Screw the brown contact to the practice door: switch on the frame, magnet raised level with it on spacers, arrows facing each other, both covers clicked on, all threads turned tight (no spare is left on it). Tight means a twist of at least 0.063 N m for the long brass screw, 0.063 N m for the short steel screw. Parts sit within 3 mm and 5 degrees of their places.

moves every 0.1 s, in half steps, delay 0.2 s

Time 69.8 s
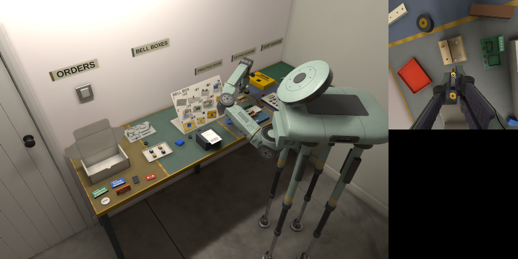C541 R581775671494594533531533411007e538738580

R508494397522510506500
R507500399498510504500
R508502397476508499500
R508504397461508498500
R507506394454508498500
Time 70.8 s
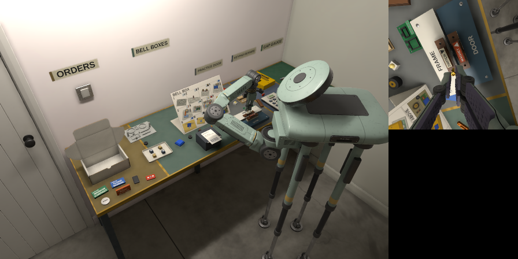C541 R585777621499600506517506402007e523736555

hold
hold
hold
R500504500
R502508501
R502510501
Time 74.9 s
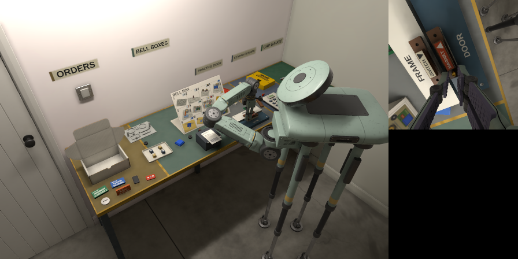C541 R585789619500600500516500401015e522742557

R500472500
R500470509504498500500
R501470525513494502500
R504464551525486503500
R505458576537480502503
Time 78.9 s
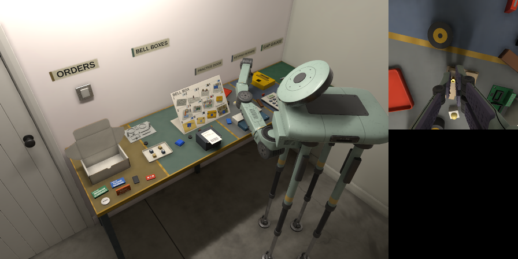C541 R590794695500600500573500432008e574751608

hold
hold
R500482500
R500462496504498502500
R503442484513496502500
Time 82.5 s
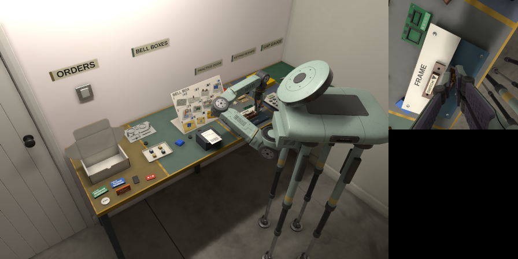C541 R603785631500600500586500449007e533739575

R500510500
R500510500
R500510500
R500510500
R500510500
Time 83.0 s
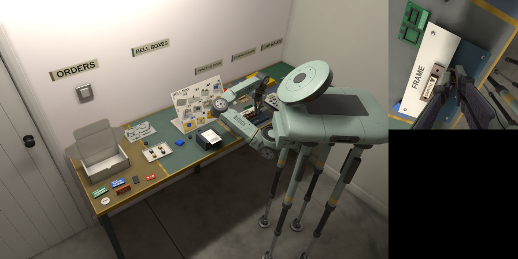C541 R603788631500600500586500449007e533740575

R500510500
R499510502
R500500500500500500500
hold
hold
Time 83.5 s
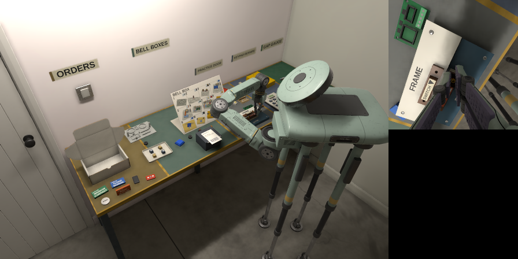C541 R603790631500600500586500449007e533740575

hold
hold
hold
R500500500500500500510
R500500500500500500508
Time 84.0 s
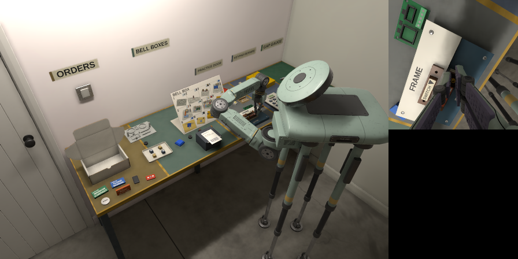C541 R603790631500600500586500449007e533740575

hold
hold
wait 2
R500494500
R500488500
R500478500
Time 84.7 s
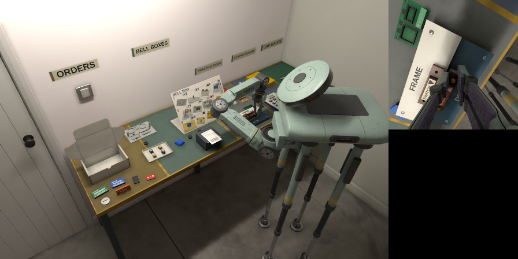C541 R603789631500600500586500449015e533740575

R501470503502500501500
R496470512506498501500
R491472522512498499500
R484464546522496500500
R477456569533494501503
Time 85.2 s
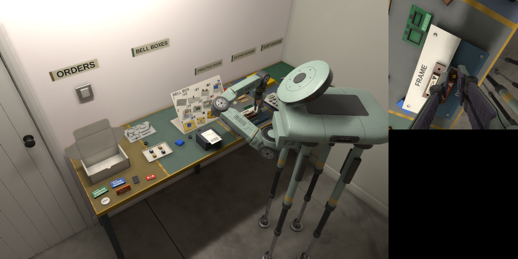C541 R602783633500600503586502449015e534737574

R472464584540494500500
R469476594540494500500e490516497
R467490598526494502500e501528521
R467502598506492501500
R467520593485492499500
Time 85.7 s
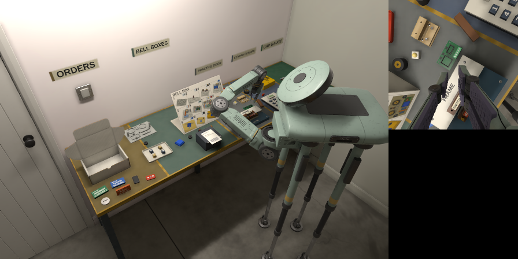C541 R595774653499595532589516457018e533738574

R468534587468494498500
R474552576460494496500
R481560557463494498500
R487556536474496498500
R494540517487498500500
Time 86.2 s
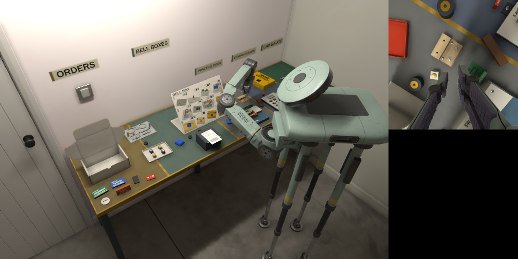C541 R587784677500600507592503460018e550744593

R499522506493498501500
hold
hold
hold
R500512500
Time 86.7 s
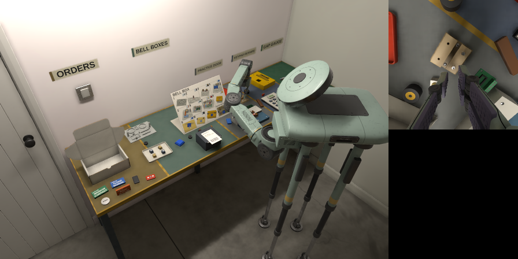C541 R586789679500600499592500461018e554746597

R500522500
R500532500
R500536500503500499500
R500530500
R498516499500500500500
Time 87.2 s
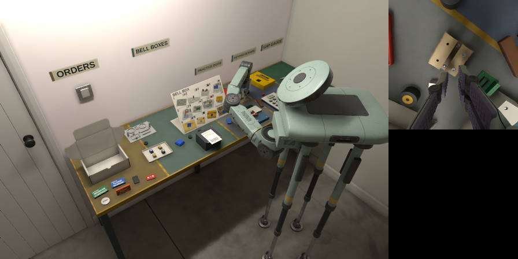C541 R586796679500600500592500461018e552749597

R500506500
hold
hold
R500500500500500500482
hold
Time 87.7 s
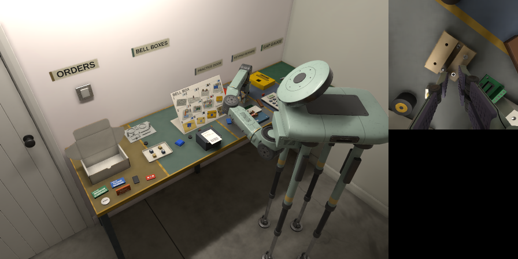C541 R586798679500600500592500461018e552750597

hold
hold
hold
hold
hold
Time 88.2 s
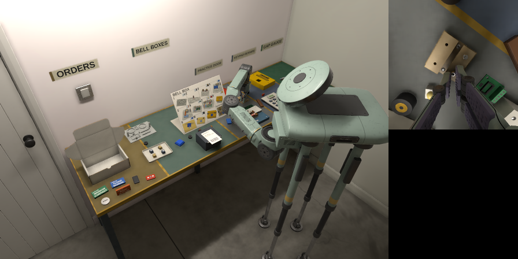C541 R586798679500600500592500461008e552750597

hold
hold
hold
R499486497502502501500
R499468493504506500500
R497444483513518502500
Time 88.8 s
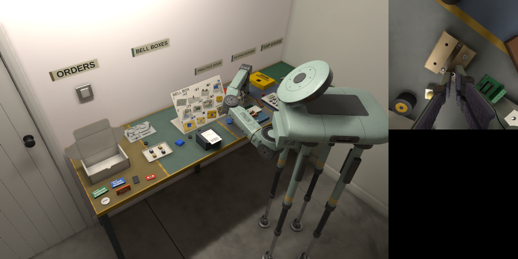C541 R586798679500600500592500461007e551750596

R497426470522530504500
R494424453528538507500
R493430437530542511500e431474423
R491448424527542513500
R489466414520544514500
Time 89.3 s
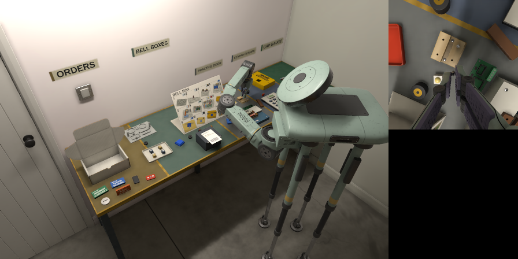C541 R585781671497598519580514441007e538741582

R489482405505544513500
R490496403486542511500
R490508402471544508500
R490516403466542506500
R490526408465542503500
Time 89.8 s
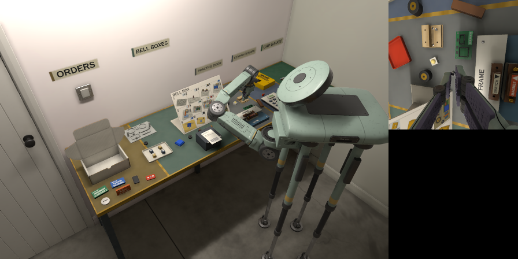C541 R582775644497597524544523413007e526740564

R492536420466540501500e486516484
R496536449474528498500e494498486
R497530474485516499500e497496492
R499516488494506499500
hold
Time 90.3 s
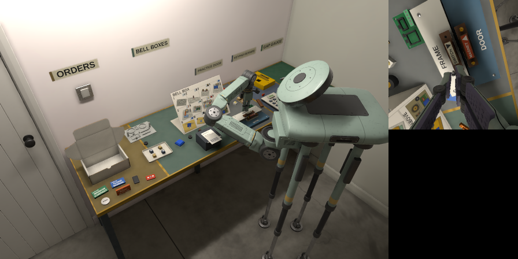C541 R580782627499600502517502402007e523742559

hold
hold
R500502500
R500506500
R502510501
R502510501498500499500
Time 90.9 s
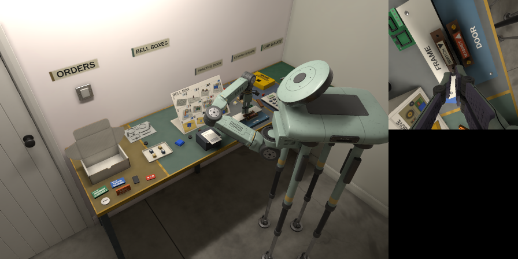C541 R580784626500600501516501401007e523742559

R500510500
R499510502
R500510500
R500510500
R500510500
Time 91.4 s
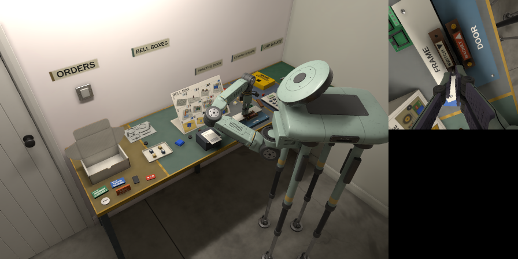C541 R581787626500600500516500401007e522744560

R500508500
R500508500
R500510500
R500510500
R499510502
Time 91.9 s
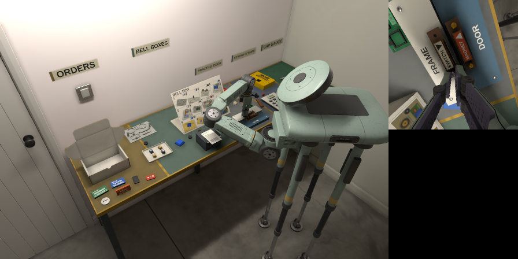C541 R581789626500600500516500401007e522745560

R500500500
hold
hold
hold
hold
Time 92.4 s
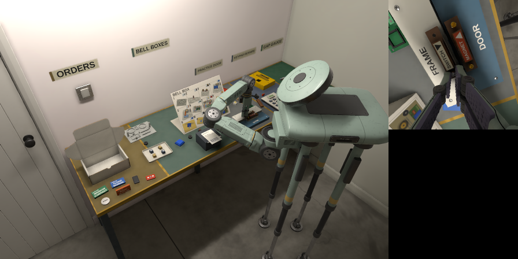C541 R581789626500600500516500401007e522745559

hold
R499500502500500500510
R499500502500500500508
hold
hold
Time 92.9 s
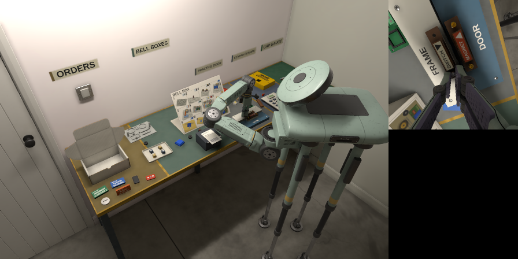C541 R581789626500600500516500401009e522745560

hold
hold
R501496498
R501488498
R501476498
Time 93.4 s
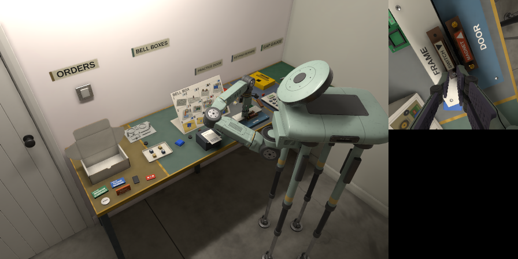C541 R580789626500600500516500401014e522745560

R501470503502500501500
R503472513506500501500
R505472522511500501500
R511464546522500504500
R517458571535502506503
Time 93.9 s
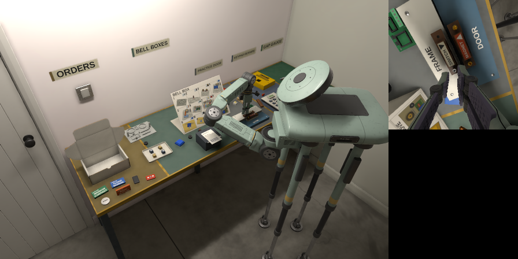C541 R581782629500600504516504401015e523742560

R522464587540502504500
R522476596541502502500
R523488598537502502500
R527496600529502501500
R527502600507502499500
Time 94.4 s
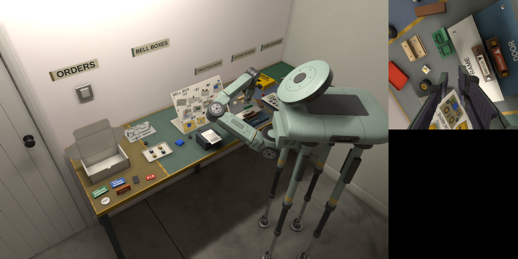C541 R587774651496593537514537408018e528738566

R524510596484502497500e566508593
R523520594468500498500e586514605
R524534588460500496500
R523550576459502498500
R517562560465502498500
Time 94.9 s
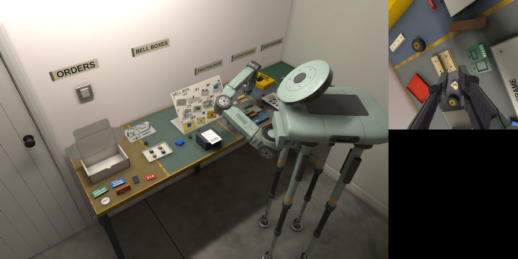C541 R592777675498597525514525404018e547741590

R511554537476502499500
R505540516486500502500
R502522505493500501500
hold
hold
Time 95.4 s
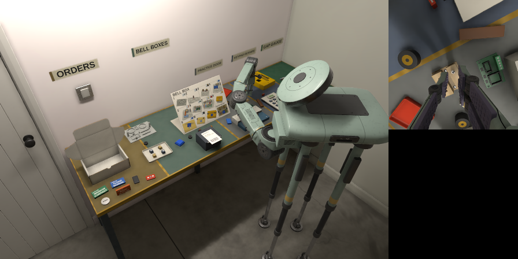C541 R596789686500600500513500401018e566747604

hold
R500510500
R500522500
R500534500
R498536499
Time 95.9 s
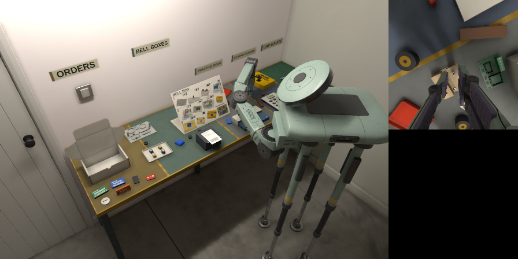C541 R596792686500600500512500401018e565748604

R497528501
R499516502502500501500
R500506500
hold
hold
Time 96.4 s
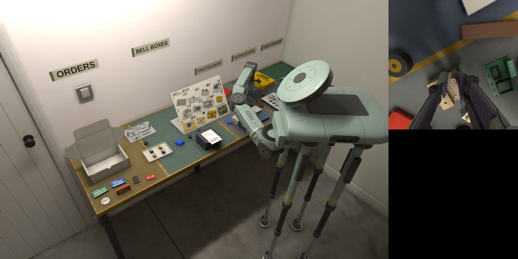C541 R596798687500600500512500401018e563751603

R502500501500500500482
hold
hold
hold
hold
